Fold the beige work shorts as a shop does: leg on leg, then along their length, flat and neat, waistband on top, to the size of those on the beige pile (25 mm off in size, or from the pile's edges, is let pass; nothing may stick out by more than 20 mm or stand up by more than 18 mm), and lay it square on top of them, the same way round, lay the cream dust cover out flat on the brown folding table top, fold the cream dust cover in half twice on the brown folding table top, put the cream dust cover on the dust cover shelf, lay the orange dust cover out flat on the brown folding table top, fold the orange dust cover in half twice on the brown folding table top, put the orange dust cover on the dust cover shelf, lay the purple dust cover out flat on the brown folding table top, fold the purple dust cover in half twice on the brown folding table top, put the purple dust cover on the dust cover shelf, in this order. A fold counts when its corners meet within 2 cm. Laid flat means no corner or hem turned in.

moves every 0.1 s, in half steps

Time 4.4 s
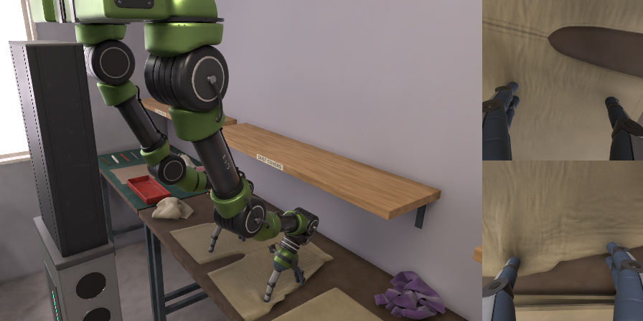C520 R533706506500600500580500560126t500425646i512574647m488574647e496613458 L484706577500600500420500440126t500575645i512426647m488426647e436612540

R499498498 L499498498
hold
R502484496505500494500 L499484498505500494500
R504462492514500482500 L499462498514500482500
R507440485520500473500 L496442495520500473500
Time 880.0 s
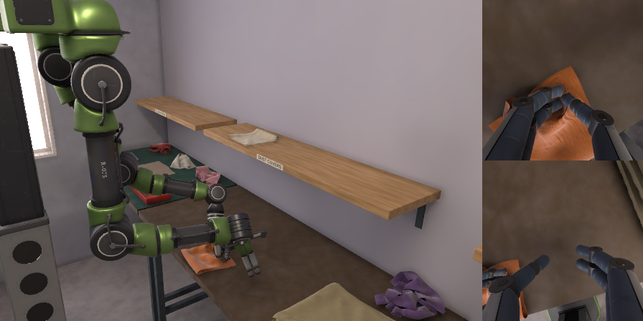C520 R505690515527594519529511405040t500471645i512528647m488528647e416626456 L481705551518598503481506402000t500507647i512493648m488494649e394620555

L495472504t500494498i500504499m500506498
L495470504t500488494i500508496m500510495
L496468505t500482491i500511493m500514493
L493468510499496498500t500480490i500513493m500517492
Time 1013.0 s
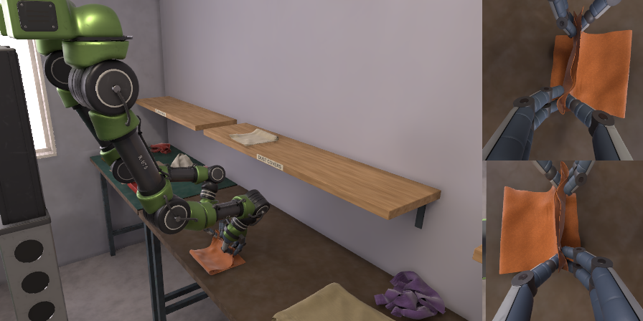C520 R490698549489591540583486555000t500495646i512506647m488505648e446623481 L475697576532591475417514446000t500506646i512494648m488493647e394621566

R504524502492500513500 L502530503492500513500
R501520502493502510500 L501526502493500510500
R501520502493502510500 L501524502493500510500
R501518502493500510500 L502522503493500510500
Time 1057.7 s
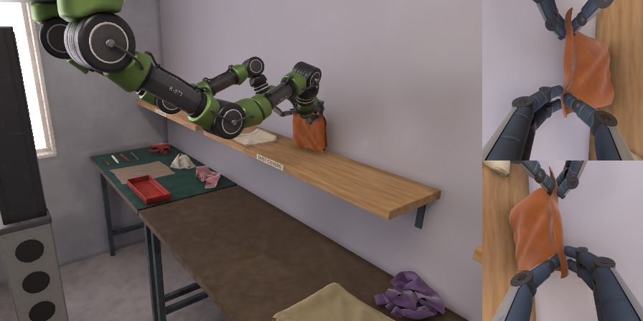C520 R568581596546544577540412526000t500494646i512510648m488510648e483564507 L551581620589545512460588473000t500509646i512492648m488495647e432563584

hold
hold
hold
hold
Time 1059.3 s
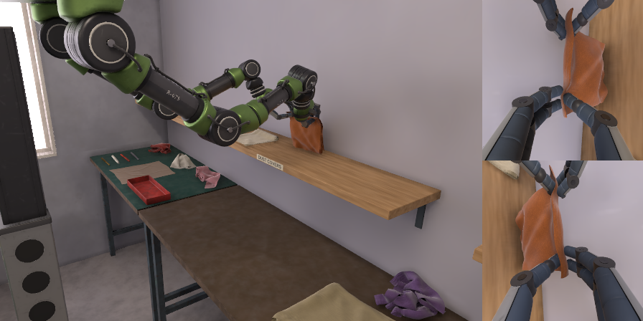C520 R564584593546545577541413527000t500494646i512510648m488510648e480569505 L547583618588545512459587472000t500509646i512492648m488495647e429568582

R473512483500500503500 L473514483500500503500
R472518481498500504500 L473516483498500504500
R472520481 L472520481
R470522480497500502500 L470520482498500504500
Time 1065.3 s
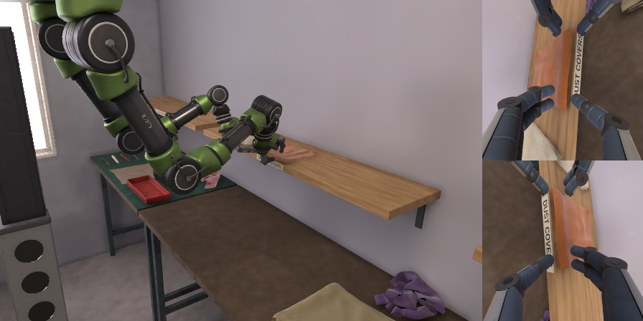C520 R528611569538559571554423535025t500479645i512520646m488520646e454596485 L511610595580559506447577464024t500521646i512480646m488480646e401595567

hold
hold
R515484487504492495500t500504500i500496500m500497500 L476496495503498498500
R531468475507484490500t500505500i500495500m500496500 L459496491505498494500
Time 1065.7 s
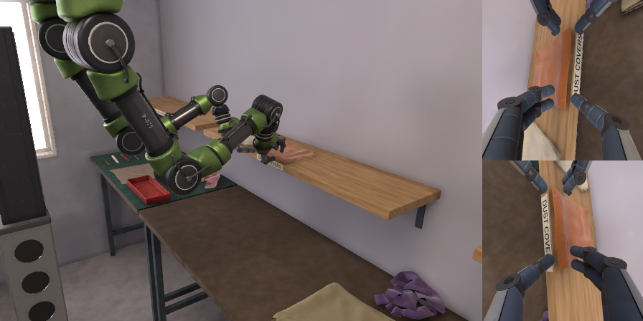C520 R529610569537558573553423535022t500480645i512518646m488519646e454596485 L510610594581559507447577465024t500521646i512480646m488480646e400596567

R544454466511478485500 L442496488509498491500
R549450462513476483500t500503500i500497500m500496500 L436494487509498491500
R551448461513476483500t500503499i500498499m500499500 L435494485509498491500
R550450464514476482500t500510496i500493497m500494498 L436496487507498490500
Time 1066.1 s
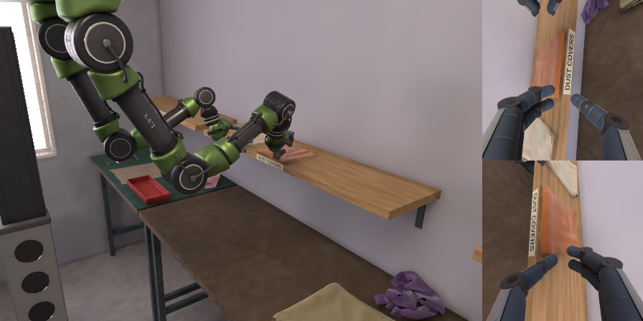C520 R537602563532550581541416536013t500485645i512514646m488515646e458595483 L501609592583554510451581468024t500521646i512480646m488480646e391600564

R551464475512476479500t500502500i500499500m500499500 L440504489507494493500
R553480488510474473500t500506498i500495499m500495499 L443514492504490495500
R556492499509474469500t500495502i500502501m500501501 L445518493502486499500
R557496503508474467500i500502501m500501501 L445522493500484500500
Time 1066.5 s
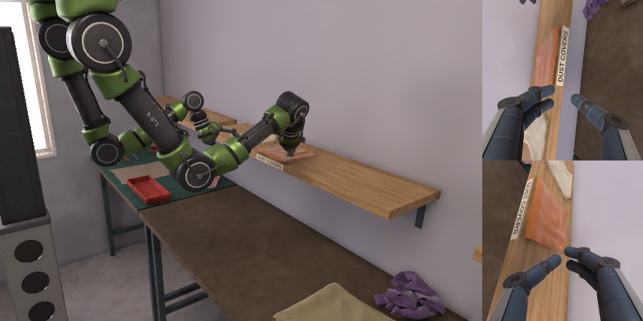C520 R545599561526541587524410535007t500488644i512512645m488512646e464593482 L492611591584552516455583467024t500521646i512480646m488480646e381604560

R555500504507474465500 L445524493500482500500
R555500504507474465500t500498501 L445524493500482500500
R554500503507474465500 L446524494500482500500
R554500503507474465500 L446524494500484500500
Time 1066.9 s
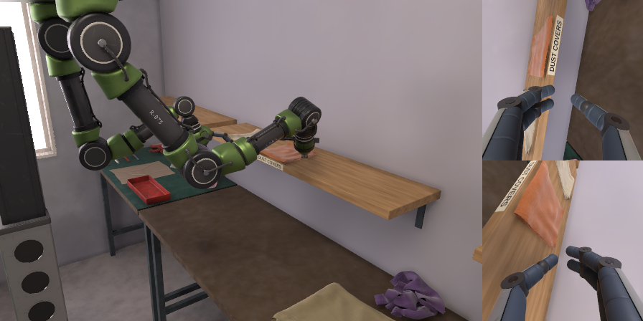C520 R554598563519533592501406534012t500485645i512514646m488514646e468590482 L484615591582552524458583463024t500521646i512480646m488480646e372605556

R555500504507474465500 L448524493500484500500
R555500504507474465500 L449526495500484500500
R549504514508474467500 L452526495498482501500
R544508523508474467500 L455528496496482501500
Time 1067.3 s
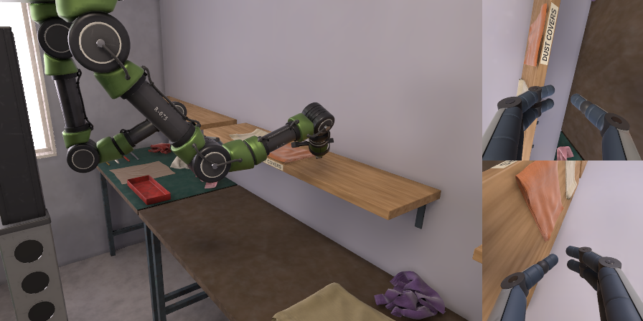C520 R563599564511527596480406528012t500485646i512514646m488514646e474586482 L476619590579552531462583459024t500521646i512480646m488480646e363606553

R540514531508474467500 L458528496494482502500
R539514533507474465500 L459530498494482502500
R537514535507474465500 L460532497492484503500
R536514536507474465500 L460530497492484503500
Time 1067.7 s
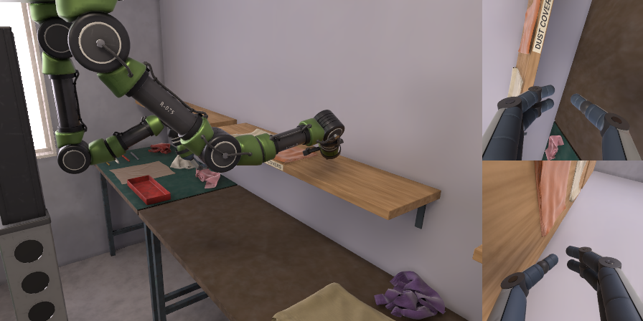C520 R569601570500521598459411520012t500485646i512514646m488514646e481580484 L470624590575555536465580452024t500521646i512480646m488480646e357606550

R536514536508474467500 L460530497492484503500
R536514536508474467500 L463530497494482502500
R531512529506478471500 L466526497494484502500
R528510524504482475500 L470522497494488502500
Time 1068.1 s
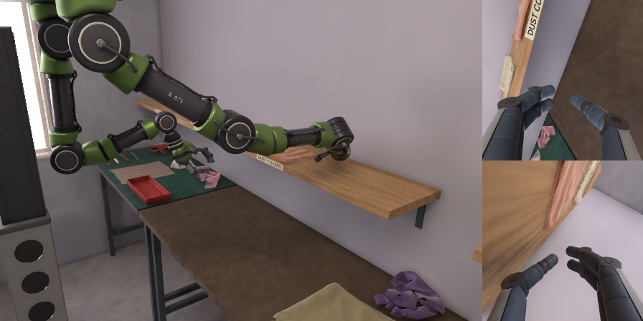C520 R575604575490518598443419509012t500485646i512514646m488514646e490568488 L465629590571557541468578446024t500521646i512480646m488480646e352606548

R522508521505486479500 L473518497497490502500
R513504515503490483500e566368529 L479514498497492502500
R505502506501494487500e547396520 L486508498
L492504499
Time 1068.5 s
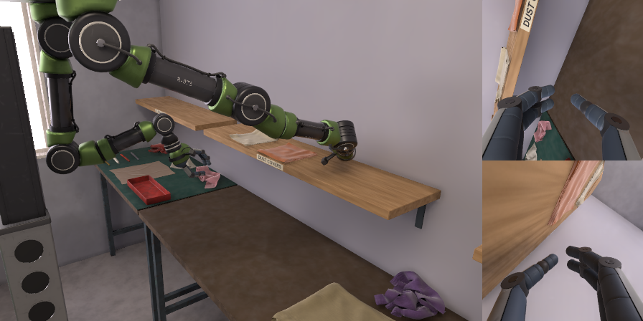C520 R578605578485517597435424503012t500485646i512514646m488514646e499551492 L462631589569559543469577444024t500521646i512480646m488480646e349606547

hold
hold
hold
hold
hold
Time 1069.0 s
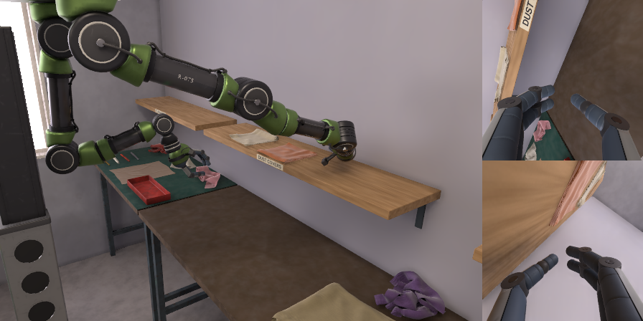C520 R578605578486518597435424504012t500485646i512514646m488514646e501548493 L462631589569559543469577443024t500521646i512480646m488480646e349605547

hold
L498500501
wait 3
R492494496t500494500i500507500m500507500e474556492
R483490487500502497500t500486500i500515500m500515500e449612478
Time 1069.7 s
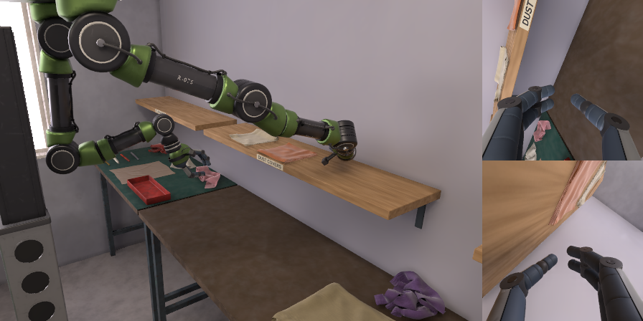C520 R578605578485518597434425504018t500482646i512517646m488517646e500549493 L462632590569559543469577444024t500521646i512480646m488480646e349606547

R473490480498504497500t500485500i500516500m500516500
R468486473498508497500
R467484475499508496500 L497498500
R470486475499508496500m500502500
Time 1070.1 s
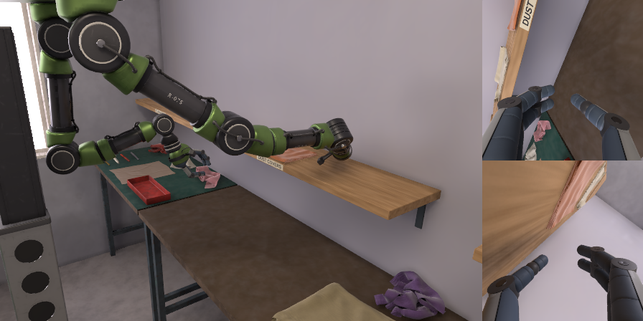C520 R574603574489519598433426508045t500469646i512530646m488530646e489569488 L462632590569559543469577444024t500521646i512480646m488480646e349606547

R466484473499508496500
R452480458498512494500
R436474443496516491500
R421468429495520489500
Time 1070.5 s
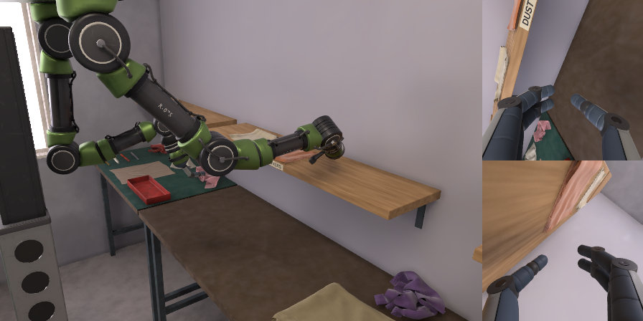C520 R567601568497522598431429514045t500469646i512531646m488530646e479582483 L462632590569559543469577443024t500521646i512480646m488480646e349606547

R418468428494522492500
R430476444499526506500
R446488463504530519500
R458498479507532530500
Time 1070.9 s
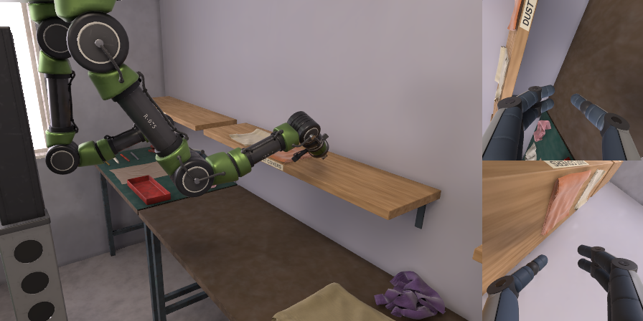C520 R557597559511523597437427524045t500469646i512531646m488530646e464594477 L462631590569559543470577444024t500521646i512480646m488480646e349606547

R464502484507534534500
R465502483509534536500
R465500483509534536500
R463500483509534536500
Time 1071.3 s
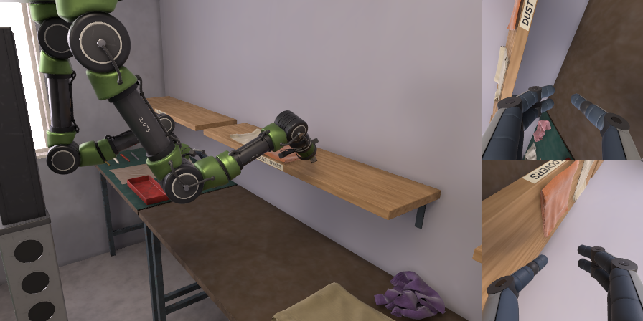C520 R553598556525522594457415531045t500469646i512531646m488530646e457597475 L462632590569559543469577443024t500521646i512480646m488480646e350606548

R462500485509536536500
R462500485509536536500
R463500487507536537500
R465500486507534537500
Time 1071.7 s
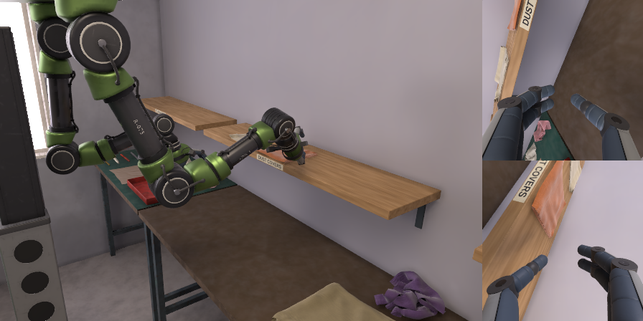C520 R547598554538524589481407533045t500469646i512531646m488530646e451600474 L462632590569559543469577444024t500521646i512480646m488480646e349606548

R465500486507534537500
R465500486509534536500
R463500487509534536500
R463500487509534536500
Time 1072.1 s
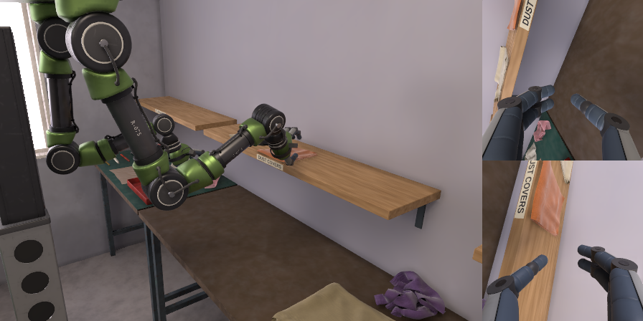C520 R542599552549529582506405530045t500469646i512531646m488530646e447601473 L462632590569559543469577443024t500521646i512480646m488480646e350606548

R465500486507536534500
R465500486506536535500
R463500487507536537500
R465498486507534537500
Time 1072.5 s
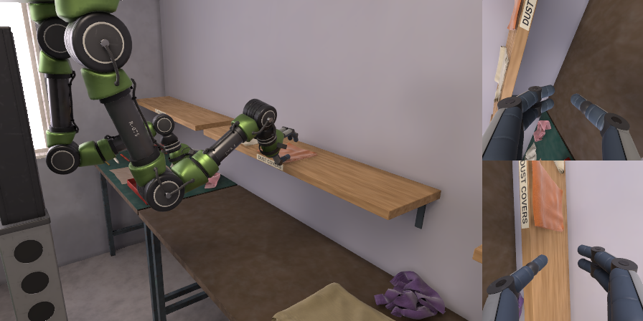C520 R537599550558536573530407523045t500469646i512531646m488530646e444602473 L462632590569559543469577443024t500521646i512480646m488480646e350606548

R465498486509534536500
R466500487509534536500
R466500487509534536500
R466500487507534537500
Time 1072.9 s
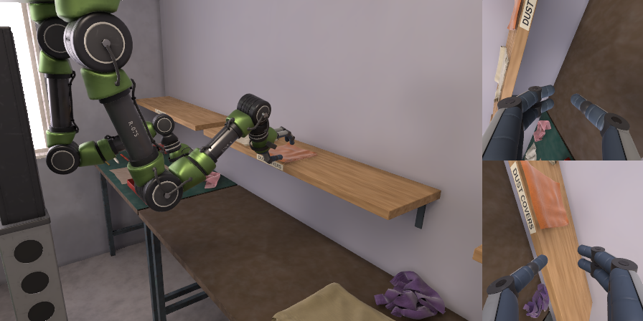C520 R532599548563545563551414511045t500469646i512531646m488530646e443602474 L462632590569559543469577443024t500521646i512480646m488480646e350606548

R459502485509534536500
R440508479510532535500
R420518472515532534500
R404524466516530533500
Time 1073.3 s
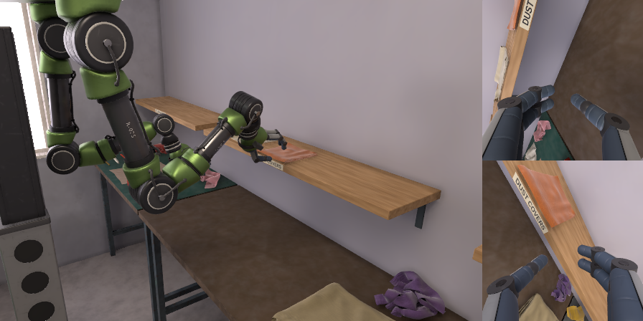C520 R523601544564554555566425495045t500469646i512531646m488530646e440603472 L462632590569559543469577443024t500521646i512480646m488480646e350606548

R397528464518528531500
R394528463518528531500
R405526468518526529500
R434518477512518521500
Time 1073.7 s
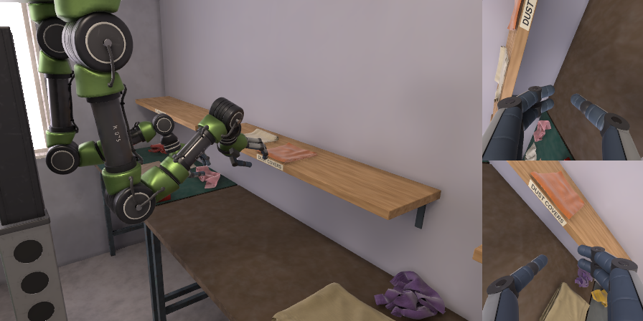C520 R507606539563559550575438478045t500469646i512531646m488530646e427606464 L462632590569559543469577444024t500521646i512480646m488480646e350606548

R463510487
hold
hold
hold
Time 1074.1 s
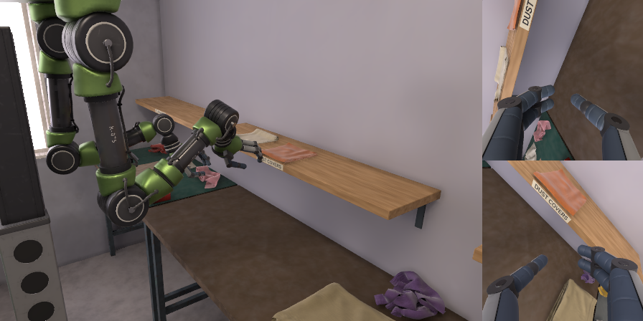C520 R505607538562560550577441475045t500469646i512531646m488530646e424606461 L462632590569559543469577443024t500521646i512480646m488480646e350606548

hold
B500499500
B500494500
B501486500
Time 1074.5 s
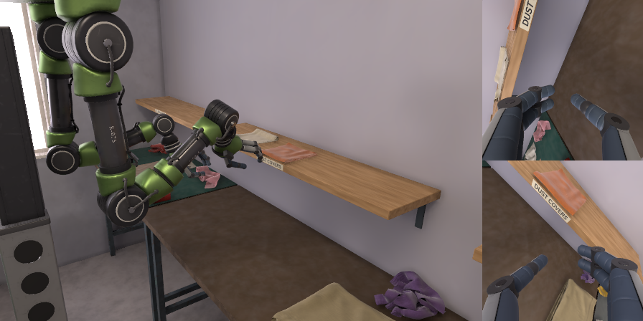C520 R505607537562560550577441475045t500469646i512531646m488530646e424606461 L462632589569559543470577443024t500521646i512480646m488480646e350606547

B503477500
B504468500
B505460500
B505452500
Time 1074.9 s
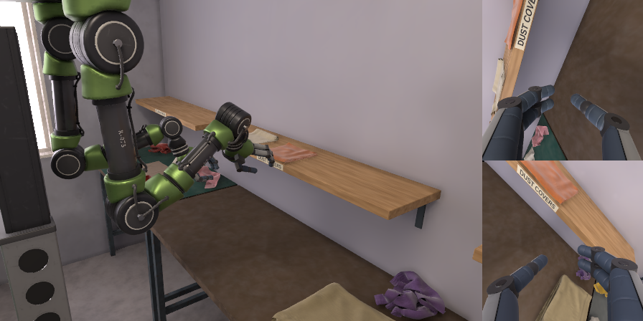C520 R515607526562560550577441475045t500469646i512531646m488530646e432606451 L472632578569559543469577443024t500521646i512480646m488480646e359606537

B506446500
B506442500
B507439501
B507436501
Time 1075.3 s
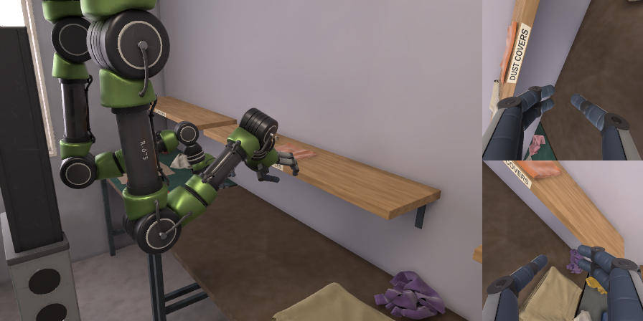C520 R531607506562560550577441475045t500469646i512531646m488530646e448606432 L488632558569559543470577443024t500521646i512480646m488480646e374606518

B508434500
B507433500
B507435500
B507438500
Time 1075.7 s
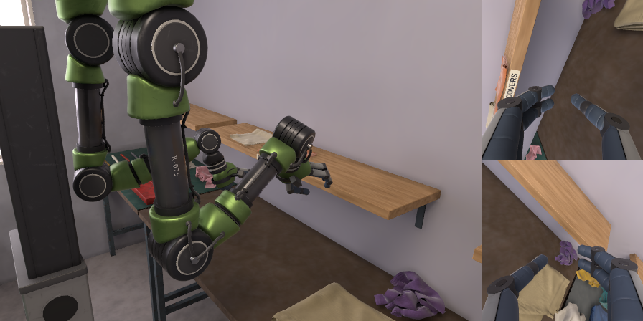C520 R550607484562560550577441475045t500469646i512531646m488530646e466606410 L507632536569559543469577444024t500521646i512480646m488480646e392606496

B507441500
B506446500
B505452500
B505459500
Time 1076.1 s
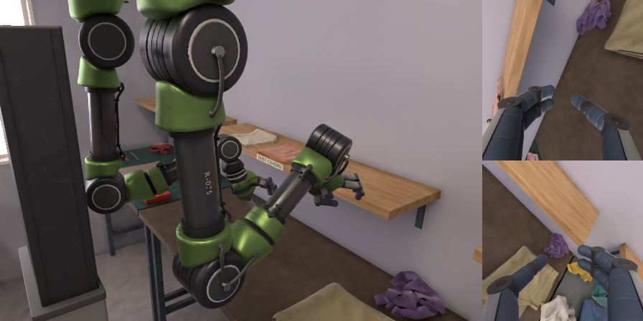C520 R564607466562560550577442475045t500469646i512531646m488530646e481606392 L521632518568559543469577444024t500521646i512480646m488480646e407606478

B504467500
B503476500
B501484500
hold
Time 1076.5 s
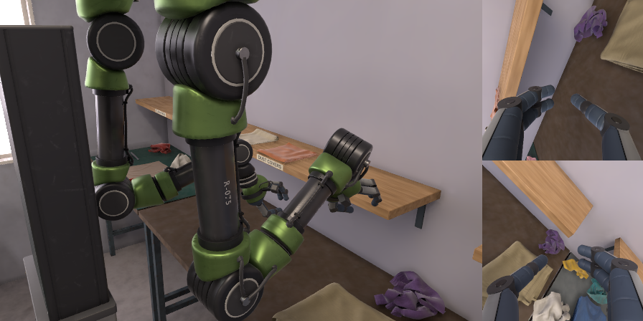C520 R570607459562560550577442475045t500469646i512531646m488530646e489606383 L527632511568559543469577444024t500521646i512480646m488480646e414606469

hold
hold
hold
hold
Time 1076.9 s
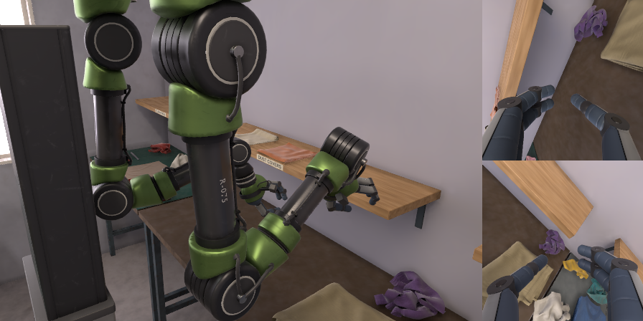C520 R569607460562560550577441475045t500469646i512531646m488530646e489606383 L526632512569559543470577443024t500521646i512480646m488480646e415606469

hold
hold
hold
hold
